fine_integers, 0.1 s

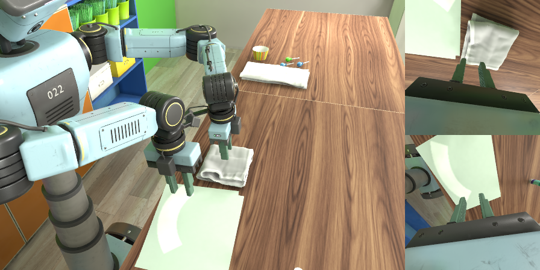R 456 -11 158, 14 2 -99, 99 10 14, 30. L 476 200 121, 7 13 -99, -19 98 11, 30. Camera 757 -472 718, -37 71 -60, 89 45 -2
45622,-1099,15815,20478,22580,1731,3000,47574,19976,12104,-2884,30437,1839,2967

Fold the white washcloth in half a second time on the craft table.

45616,-1107,15806,20480,22580,1726,3000,46165,20966,13331,-2899,30446,1517,2967
